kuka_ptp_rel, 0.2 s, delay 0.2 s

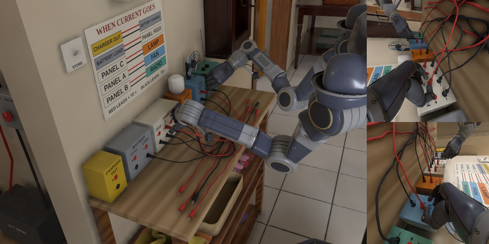R joints 16 41 21 69 43 -91 -131, 632 -310 94, 74 -1 -67, 3 100 2, 8, tips 18 31 106, 18 64 108, 6 43 71, -10 41 61, -22 40 55. L joints -38 38 44 82 18 -73 -112, 624 29 90, 72 1 -70, -3 100 -2, 7, tips 19 -31 106, 18 -63 107, 6 -43 69, -10 -41 61, -22 -40 55. Torso joints 553. Base. Camera 61 919 757, 43 -74 -52, -88 -46 -7

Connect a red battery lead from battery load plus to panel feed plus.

R: PTP_REL {A1 -1.36, A2 -3.96, A3 1.20, A4 6.72, A5 -2.27, A6 2.43, A7 6.85}
R: GRIP(7.8)
R: SET_middle({middle_x 0.0, middle_y -0.3, middle_z 1.0})
R: SET_ring({ring_x 0.0, ring_y -0.3, ring_z 1.2})
L: PTP_REL {A1 -4.61, A2 -3.03, A3 2.80, A4 5.46, A5 -5.09, A6 2.64, A7 8.96}
L: GRIP(7.7)
L: SET_thumb({thumb_x -1.0, thumb_y 0.1, thumb_z 0.0})
L: SET_middle({middle_x 0.0, middle_y 0.3, middle_z 1.0})
L: SET_little({little_x -0.1, little_y 0.6, little_z 1.2})
